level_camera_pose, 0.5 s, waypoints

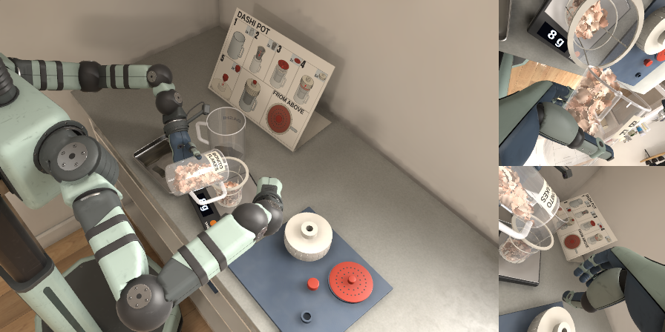R 39 907 617, 4 97 26, 13 -26 96, 26, tips 13 20 105, 18 59 106, 3 59 106, -10 59 102. L -129 916 713, 46 -13 -88, 13 -97 21, 80, tips 12 7 104, 18 -87 105, 3 -84 105, -11 -83 102. Base. Camera 1130, 0 78 62, 100 0 0
R510727404504597526513474596026t500500500i500500500m500500500r500500500 L468729428546487412513403521080t500500500i500500500m500500500r500500500 B500500500

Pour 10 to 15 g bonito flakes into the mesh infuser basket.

L469729430546487412513403521065t501467502i500516503m500511500r500505501
